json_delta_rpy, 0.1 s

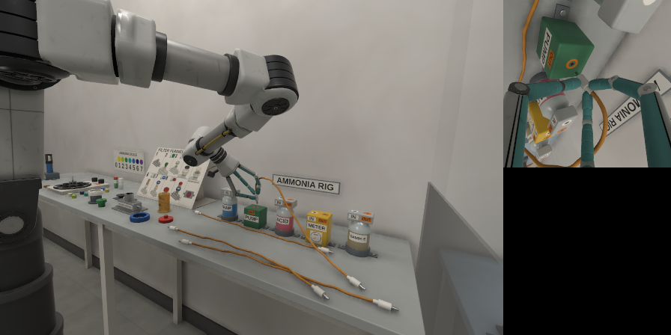R 666 -102 131, 67 -26 -70, 73 3 68, 11, tips 0 -17 200, 9 4 197, -7 5 197. Base. Camera -36 -650 358, 77 62 -14, 63 -77 3

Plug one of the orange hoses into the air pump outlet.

{"arm": {"grip": 0.00}}
